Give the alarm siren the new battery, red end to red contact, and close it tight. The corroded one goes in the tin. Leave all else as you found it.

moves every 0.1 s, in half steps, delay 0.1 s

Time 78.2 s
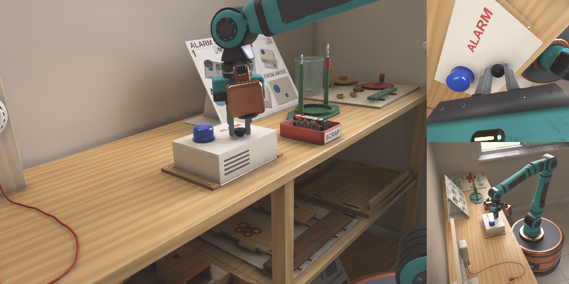C519 R512572456500600500599500483026

R500502500500660500500
R500502500500660500500
R500502500500660500500
R500502500500660500500
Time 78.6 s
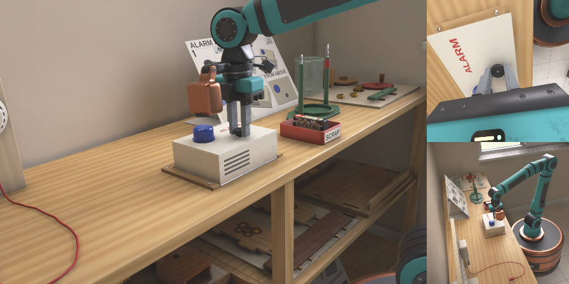C519 R512572456500600500555500417026

R500502500500658500500
R500502500500658500500
R500502500500660500500
R500502500500660500500
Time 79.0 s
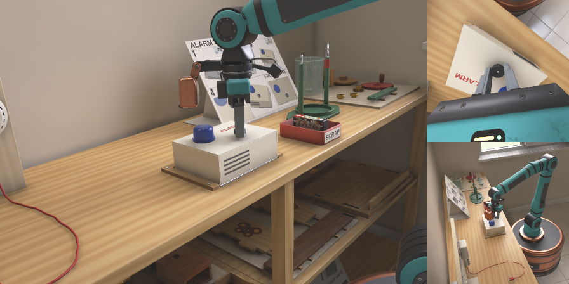C519 R512572456500600500478500402026

R500502500500660500500
R500502500500660500500
R500502500501660502500
R501502502501660502500
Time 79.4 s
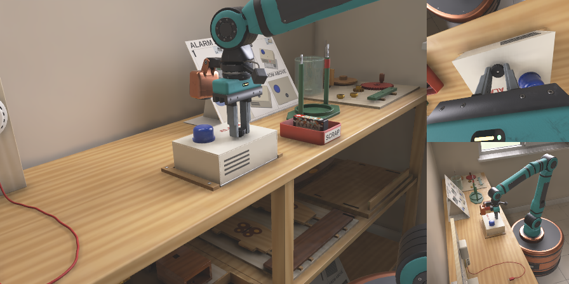C519 R512572456500600500414500449026

R501502502501660502500
R501502502500660500500
R501502502500660500500
R501502502500660500500
